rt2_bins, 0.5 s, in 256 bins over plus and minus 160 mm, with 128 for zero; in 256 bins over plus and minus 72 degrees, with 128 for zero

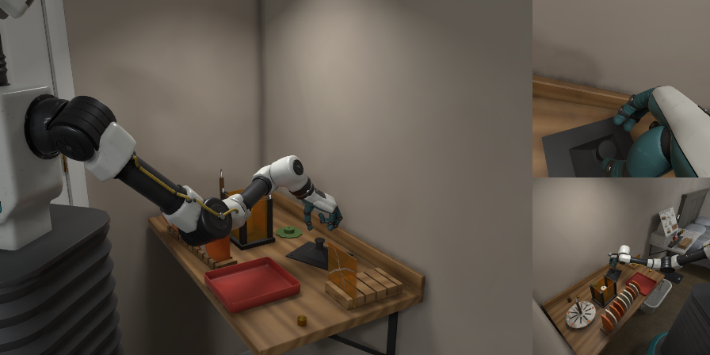R 545 -558 100, 19 8 -98, 39 -92 0, 43, tips 15 18 125, 23 76 126, 6 76 125, -10 40 66, -22 39 60. Base. Camera -773 -772 666, 92 26 -30, 27 -96 -1

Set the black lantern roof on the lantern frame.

0 128 128 120 129 128 128 140 128 128 128 128 128 128 128 128 128 128 128 128 128 128 128 128 128 128
